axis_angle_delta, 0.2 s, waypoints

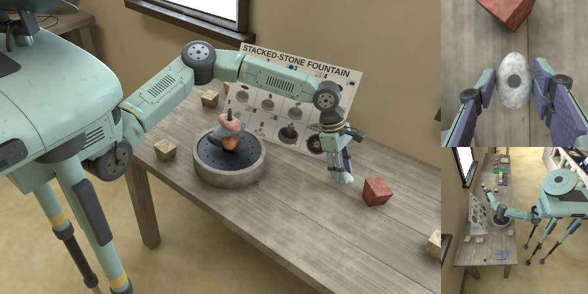R 729 -424 56, -1 -43 -90, -100 3 0, 43. Base. Camera -47 -611 785, 57 49 -66, 65 -76 0

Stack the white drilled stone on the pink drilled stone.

position: -0.9 1.8 4.3; rotation: 0.04 -0.01 1.00 6.2; gripper: 3.3
base: 0.0 0.0 0.0
